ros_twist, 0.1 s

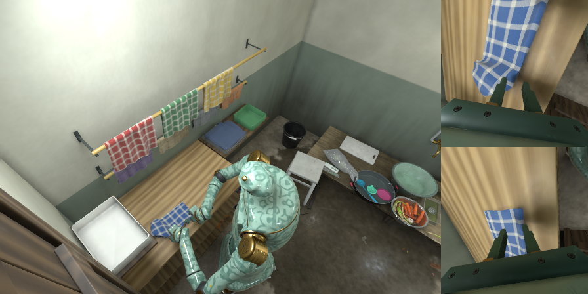R 405 -26 856, 42 -26 -87, -73 47 -50, 32. L 490 105 855, 40 -28 -87, -74 46 -49, 33. Base. Camera 188 573 2275, 7 -64 -76, -99 -16 4

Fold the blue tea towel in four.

right_twist: {linear: {x: -0.008, y: -0.017, z: 0.018}, angular: {x: 0.01, y: 0.10, z: 0.09}}
right_gripper: {position: 0.032}
left_twist: {linear: {x: -0.008, y: -0.017, z: 0.018}, angular: {x: 0.10, y: 0.00, z: -0.13}}
left_gripper: {position: 0.033}
cmd_vel: {linear: {x: 0.000, y: 0.000}, angular: {z: 0.00}}
